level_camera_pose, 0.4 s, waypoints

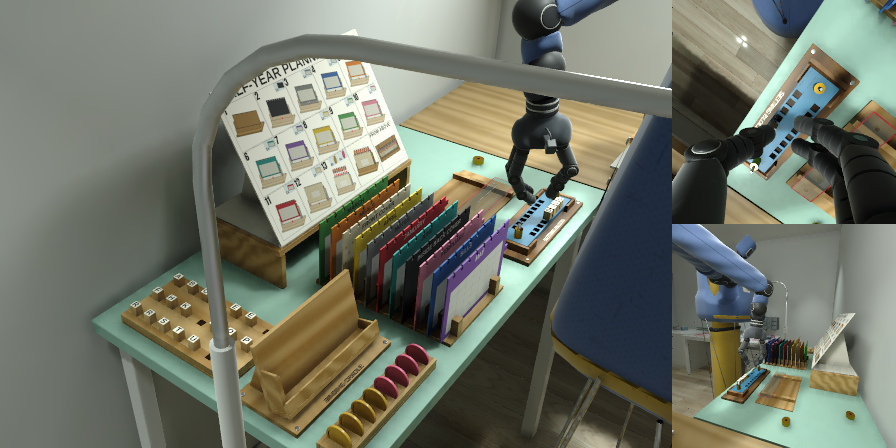R 410 752 1243, 14 99 1, -99 14 7, 20, tips 0 -22 176, 15 20 178, -15 20 178. Base. Camera 856, 0 56 83, 100 0 0
R603688561514599501401514507020t500500500i500500500m500500500 B500500500

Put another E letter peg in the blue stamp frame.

R582673549508599508418512444020
